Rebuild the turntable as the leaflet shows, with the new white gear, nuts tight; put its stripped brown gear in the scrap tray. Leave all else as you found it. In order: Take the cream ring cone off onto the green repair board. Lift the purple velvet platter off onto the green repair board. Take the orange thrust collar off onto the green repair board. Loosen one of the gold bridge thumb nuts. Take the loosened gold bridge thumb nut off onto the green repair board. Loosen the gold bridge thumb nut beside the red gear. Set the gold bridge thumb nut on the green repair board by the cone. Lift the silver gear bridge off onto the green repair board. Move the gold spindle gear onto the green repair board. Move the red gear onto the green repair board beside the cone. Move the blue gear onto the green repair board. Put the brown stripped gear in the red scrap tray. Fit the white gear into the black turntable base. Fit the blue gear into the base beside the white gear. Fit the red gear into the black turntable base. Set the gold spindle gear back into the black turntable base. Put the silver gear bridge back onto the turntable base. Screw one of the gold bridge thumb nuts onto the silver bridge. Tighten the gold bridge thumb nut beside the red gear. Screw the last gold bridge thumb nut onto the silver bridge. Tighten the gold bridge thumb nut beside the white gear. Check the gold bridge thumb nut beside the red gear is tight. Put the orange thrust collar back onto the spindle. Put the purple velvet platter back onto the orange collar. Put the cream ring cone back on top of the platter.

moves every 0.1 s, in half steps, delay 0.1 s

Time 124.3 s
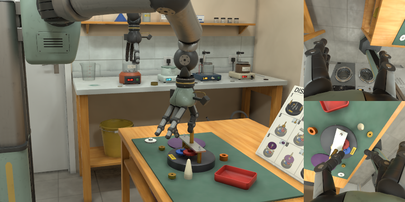C514 R526588502500600500425500434050t500466644i523602629m500533646r477600631e507488437 L477546668501600500528500404126t500576645i523426647m500426647r477426647e408441667

R528492557500552500500e529480565 Le506498497
R520504540500538500500e522488552
R513514525500524498500e515504531
R505522508500512498500e508516515 Le506502501
R500516500
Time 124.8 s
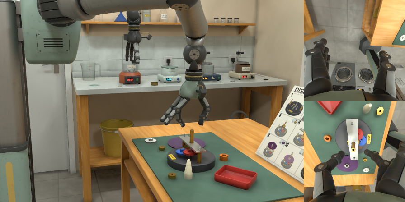C514 R534586516500600500404500472050t500466644i523602629m500533646r477600631e514485452 L476547668501600500528499404126t500576645i523426647m500426647r477426647e408441667

R498508496
hold
R498500498
hold
hold
R500500498
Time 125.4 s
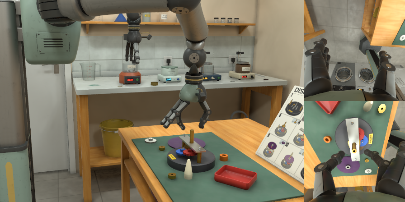C514 R534589516500600500404500473050t500466644i523602629m500533646r477600631e515487452 L477546668501600500528499404126t500576645i523426647m500426647r477426647e407441667

R498512498
R498524498
R498536498
R498544498
R496548498
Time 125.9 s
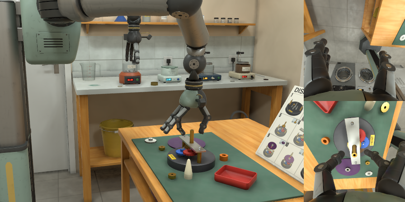C514 R534595516500600500404500473050t500466644i523602629m500533646r477600631e515489453 L477546668501600500528499404126t500576645i523426647m500426647r477426647e407441667

R498542500t500501500m500499500r500502498
R498530500t500504500m500495500
R498518498502500500500t500508500m500492500
R498508496t500511500m500489500r500503497
R498502496t500502500m500499500
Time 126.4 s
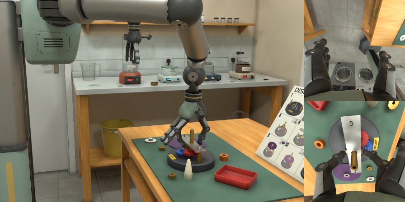C514 R534604517500600500404500473040t500470644i523602629m500528646r477599632e515495455 L477547668501600500528499404126t500576645i523426647m500426647r477426647e407441667

Rt500505499i500498502m500492498r500502498
Rt500511497i500495504m500482494r500499500
Rt500518494i500494505m500473489r500497503
Ri500494505m500475490r500495504
Rt500518494i500494505m500475490r500495503
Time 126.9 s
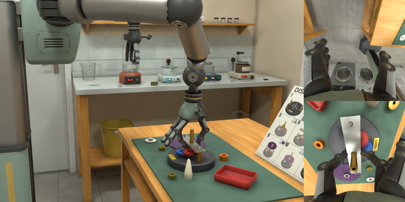C514 R534604516500600501404500473031t500474644i523599632m500522646r477596635e515496455 L477546668501600500528499404126t500576645i523426647m500426647r477426647e407441667

Ri500493505r500495503
R498496498i500493504r500496503
R500480498i500493504r500493504
R500464498i500493504
R498452500i500493504r500497502
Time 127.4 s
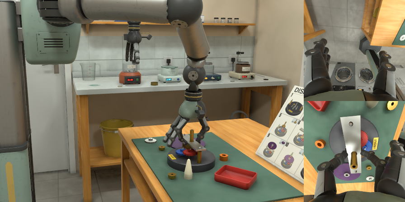C514 R534602516500600501404500473030t500475644i523588640m500522646r477587641e515495454 L477546668501600500528499404126t500576645i523426647m500426647r477426647e407441667

R498448500i500493504r500497502e500468500 Le508500499
R500448498i500493503
R500450498r500499500
R499454508
R498460520i500499501r500500499
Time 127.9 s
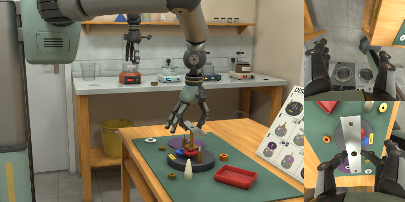C514 R534588517500600501404501473030t500475644i523578644m500522646r477583643e514487452 L477546668501600500528499404126t500576645i523426647m500426647r477426647e408441667

R499470544r500497501
R501482566r500496502e518480572
R501502586r500495502e522484592
R500516597e519502603
R499530599500500500500e514522607
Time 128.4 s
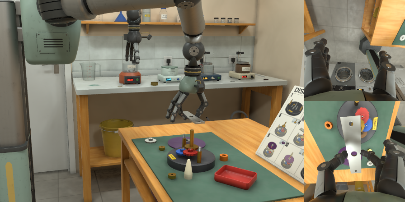C514 R535584534500600501404500473030t500475644i523578645m500522646r477579645e518483465 L477546668501600500528500404126t500576645i523426647m500426647r477426647e408441667

R498542593e507536602
R502548588e502538596
R500558578e496544593
R499562561
R499562544
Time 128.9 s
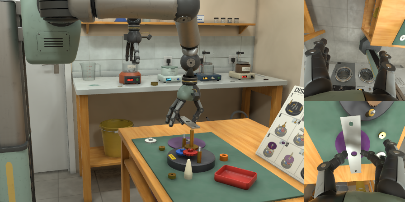C514 R535598558499600500404499473030t500475644i523578645m500522646r477577645e519491493 L477546668501600500528500404126t500576645i523426647m500426647r477426647e407441667

R499556524e490550537
R499544510
R498530500
R500516496
R498506496
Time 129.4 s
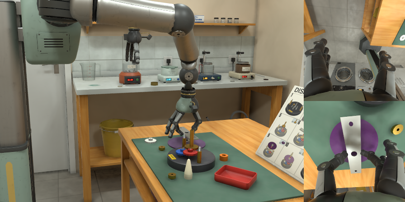C514 R535611564500600500404500473030t500475644i523578645m500522646r477577645e517502502 L477546668501600500528499404126t500576645i523426647m500426647r477426647e407441667

hold
hold
hold
hold
R500504496
R500512496
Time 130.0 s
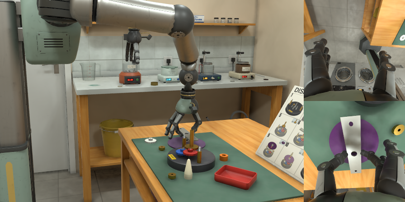C514 R535611564500600500404500473030t500475644i523578645m500522646r477577645e517502502 L477547668501600500528499404126t500576645i523426647m500426647r477426647e407441667

R500514498
R498514498
R498516498
R498516498t500513496m500481494
R498508498t500505499m500493498
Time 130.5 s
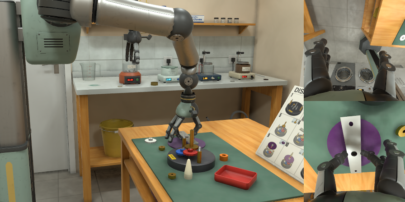C514 R535616564500600500404500473030t500475644i523578645m500522646r477577645e516505503 L477547668501600500528499404126t500576645i523426647m500426647r477426647e407441667

R498500496t500499500m500500499
R500496496m500501500
Rt500499500
Rt500499500
Rt500497500i500502499m500502500r500502499
Rt500492500i500509495m500508500r500509495
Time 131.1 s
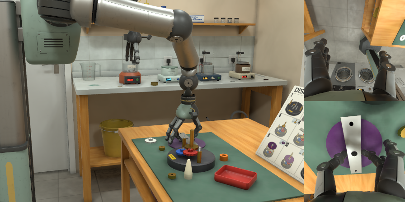C514 R535617564500600500404500473035t500472644i523578645m500525646r477577645e516506503 L477547668501600500528499404126t500576645i523426647m500426647r477426647e407441667

Ri500515491m500509500r500514492
Rt500495500i500517490m500506500r500518489
Ri500515490r500515491
R498490498i500511492r500508495
R498478498r500506495
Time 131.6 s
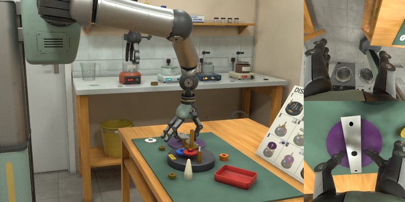C514 R535616564500600500404500473049t500466644i523597634m500533646r477598633e516506503 L477547668501600500528499404126t500576645i523426647m500426647r477426647e407441667

R498474496i500504497r500504497
R498476496
R498484498
R500492498
Ri500501499
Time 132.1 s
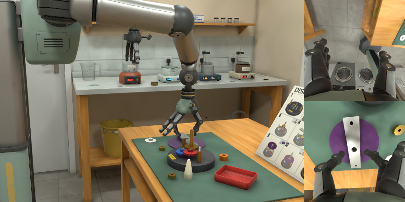C514 R535611564500600500404500473050t500466644i523602630m500533646r477602629e517503502 L476546668501600500528499404126t500576645i523426647m500426647r477426647e407441667

hold
Rt500499501
Rt500494502m500505502
Rt500482504i500502498m500518503
Rt500469502m500531502
Rt500466499m500534499
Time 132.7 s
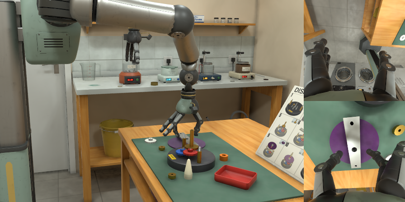C514 R535611564500600500404500473070t500456647i523601630m500544649r477602629e517502502 L477547668501600500528499404126t500576645i523426647m500426647r477426647e407441667

Rm500525497
hold
Rt500492498
hold
R498496496t500499499i500502498m500499500
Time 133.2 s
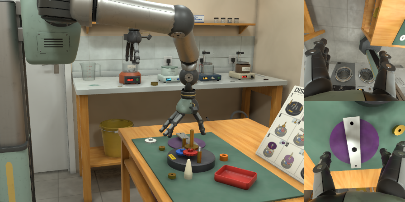C514 R535611564500600500404500473126t500426646i523601631m500574647r477602629e517502502 L477547668501600500528499404126t500576645i523426647m500426647r477426647e407441667

R497488488t500504500m500495500
R497478476t500508500m500492500
R497468456500500502500t500510500i500502498m500490500
R498460440t500510499m500490499
R498454424498500502500t500508499m500490499
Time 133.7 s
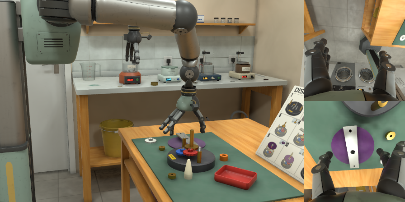C514 R535606557499600500404500473112t500434646i523600631m500564647r477602629e518500496 L477547668501600500528499404126t500576645i523426647m500426647r477426647e407441667

R497454414498500504500t500507499m500490499
R496452408t500506500m500489500
R496454408500500504500t500506500m500489501e497462416 Le510500499
R496458412498500504500t500507500m500488497
R497464418t500508500m500488492
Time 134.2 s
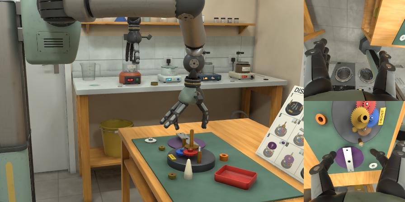C514 R535594534497600500404497473086t500444645i523600631m500548647r477602629e519490472 L477546668501600500528499404126t500576645i523426647m500426647r477426647e407441667

R496470428498500502500t500509500m500489487
R496478440t500509498m500490487
R497488454498500502500t500509495m500490492
R499496468t500509492m500490496
R498506482500500502500t500509489m500490499
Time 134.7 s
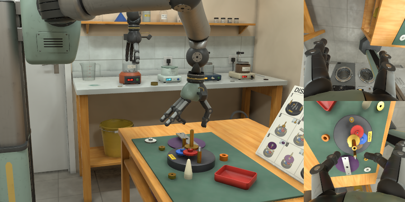C514 R534588518496600499404495473056t500456643i523600631m500529631r477602629e516485456 L476546668501600500528499404126t500576645i523426647m500426647r477426647e407441667

R497512492t500509488m500494500
R498510498t500510491m500495500
Rt500508495
Rt500507499
Rt500506500
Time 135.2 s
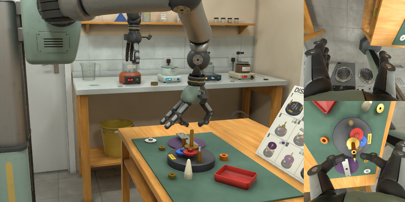C514 R534590516495600499404495473032t500471628i523600631m500520631r477602629e515486455 L477546668501600500528499404126t500576645i523426647m500426647r477426647e408441667

Rt500507501
Rt500503499i500502498m500496498
Rt500501500m500500499
Rt500502500m500501500
R498500498t500502499i500502498m500497499r500499501
R498510498t500502500i500503497m500501501r500500499
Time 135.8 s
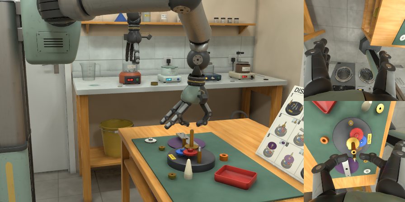C514 R534590516495600499404495473025t500476629i523599632m500519630r477602629e515486455 L477546668501600500528499404126t500576645i523426647m500426647r477426647e408441667

R498524498i500504496
R498536496i500504496r500501499
R500542498i500503498
R498534498
R498522498t500502500i500503497m500499500
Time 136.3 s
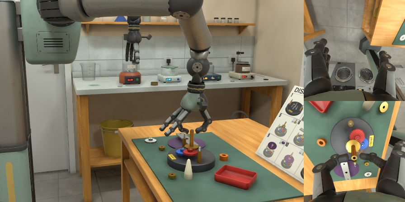C514 R534597516495600499404494473024t500478629i523599632m500520631r477603629e516490456 L477546668501600500528499404126t500576645i523426647m500426647r477426647e408441667

R498512498t500505500m500495500
R498504498500502498500t500505500
Rt500504500m500495500
Rt500503500m500495500
Rt500503500m500495500
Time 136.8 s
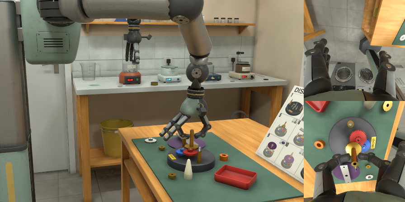C514 R534601516495600499404495474015t500482629i523602629m500515631r477603629e516492457 L477546668501600500528499404126t500576645i523426647m500426647r477426647e407441667

Rt500503500m500495500
Rt500500499m500498499
Rt500502498i500498502m500495497r500497503
R498496498t500504496i500494505m500492494r500494505
R498486498t500505496m500490494r500494505
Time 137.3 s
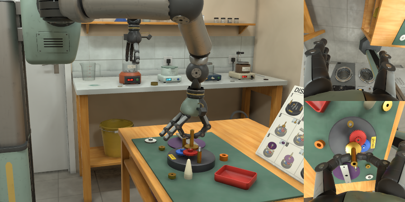C514 R534601516495600499404495474010t500484629i523602630m500512631r477602630e516492457 L477546668501600500528499404126t500576645i523426647m500426647r477426647e408441667

R500472500t500506497i500494505m500490495r500494505
R500462500t500505498i500494505m500492497r500494505e500474500
R500456498t500504498i500493505m500493497r500494505
R508456495500496500500t500505498i500493505m500492496r500493505
R519462492500490502500i500493504m500491495
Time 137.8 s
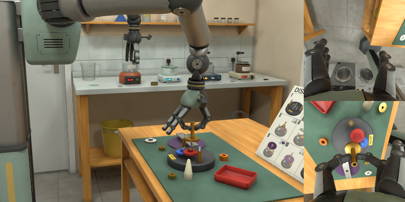C514 R534592516496600499404495474009t500484628i523592638m500511630r477593638e516488455 L476546668501600500528499404126t500576645i523426647m500426647r477426647e407441667

R545476487500478500500t500506497i500493504
R567492483500466500500t500507497i500494503m500490495r500498501
R580512479500458500500i500494503r500498501
R584528479500456500500i500495503r500498501
R580542479500458500500i500495502m500489494r500497502
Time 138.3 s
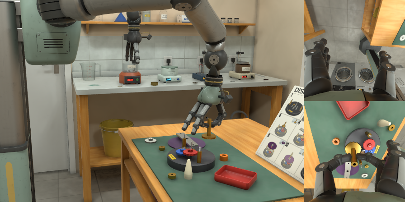C514 R551591512496600498415495448008t500485629i523582643m500511631r477587641e516485459 L477546668501600500528500404126t500576645i523426647m500426647r477426647e407441667

R574552478500462500500
R562560481500468498500
R549566485500474498500
R527560491502484498500
R511550495502492498500
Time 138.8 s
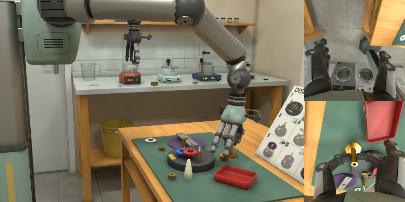C514 R568607508496600496434494425008t500485629i523578645m500511631r477585643e519494472 L477547668501600500528500404126t500576645i523426647m500426647r477426647e407441667

R502540496
R498530498t500505497m500491495r500501499
R498514498t500502499m500496498r500501500
Rt500499500m500500501r500501500
Rm500501500
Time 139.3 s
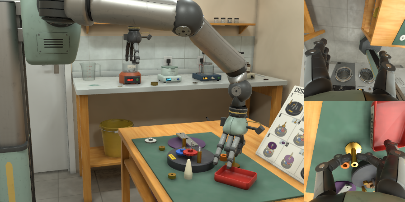C514 R570615508497600496436495423009t500485629i523578645m500511631r477586642e519501476 L476546668501600500528499404126t500576645i523426647m500426647r477426647e407441667

Rt500499500r500499501
Rt500498500m500501499
Rt500497500m500502500
Rt500493500i500507497m500508500r500505497
Rt500495500i500515492m500509499r500506496
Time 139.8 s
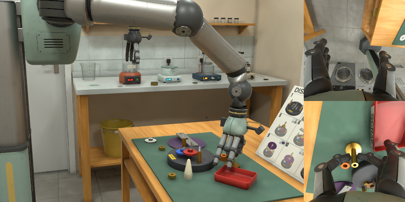C514 R570615508497600496436495423014t500482629i523578645m500514631r477585643e519501476 L477546668501600500528499404126t500576645i523426647m500426647r477426647e407441667

Rt500497500i500516490m500506499r500512491
Rt500501500i500514490m500499500r500508494
R498490498t500499500i500511492m500501500r500508494
R498478498i500507495
R498464498i500505496
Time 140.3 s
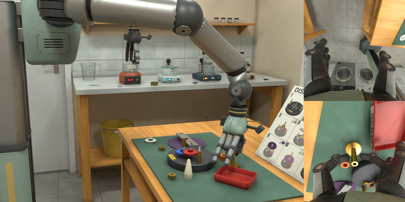C514 R570614508497600496436495423024t500479629i523600632m500520630r477594637e519500476 L477547668501600500528499404126t500576645i523426647m500426647r477426647e407441667

R498454498r500504497
R492442499500502500500r500504497
R480434498500508500500r500504497
R456436499500518500500r500504496
R430446500500532500500r500504496
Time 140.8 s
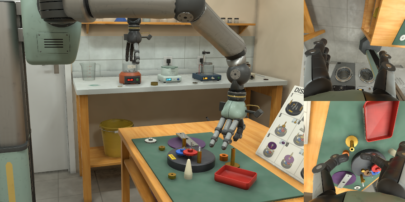C514 R567599508497600497433496426026t500478629i523603629m500521630r477599633e519491470 L477547668501600500528499404126t500576645i523426647m500426647r477426647e407441667

R407460498500542500500
R393478499500548502500
R396498501500548502500
R407512500500542500500
R428522500500534500500
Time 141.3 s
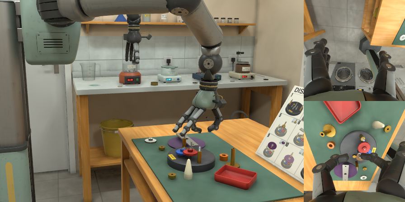C514 R541593508496600498409496459026t500478629i523603629m500521630r477602629e514488452 L476546668501600500528499404126t500576645i523426647m500426647r477426647e407441667

R452528501500522502500
R470528501500512502500
R488522499
R496514498
hold
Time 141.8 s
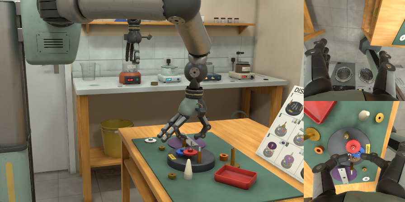C514 R532600509496600499404495473026t500478629i523603629m500521630r477602629e513493448 L477546668501600500528499404126t500576645i523426647m500426647r477426647e407441667

hold
hold
hold
R500512498
R500526496
R498538496
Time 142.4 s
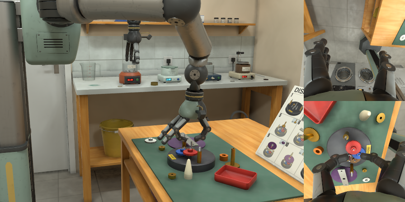C514 R532602509496600499404495473026t500478629i523603629m500521630r477602629e513494449 L476546668501600500528499404126t500576645i523426647m500426647r477426647e407441667

R498540498
R496532498
R498520500500502500500t500501500m500499500
R498510498t500505500m500495500
R498502498500502500500
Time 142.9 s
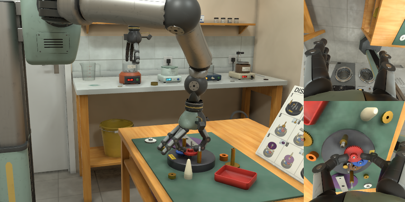C514 R532610509495600499404495473025t500478628i523603629m500521630r477602629e514499451 L477546668501600500528500404126t500576645i523426647m500426647r477426647e407441667

hold
Rt500503501m500496501
Rm500496501
Rt500499501m500496501
Rt500497500m500495500
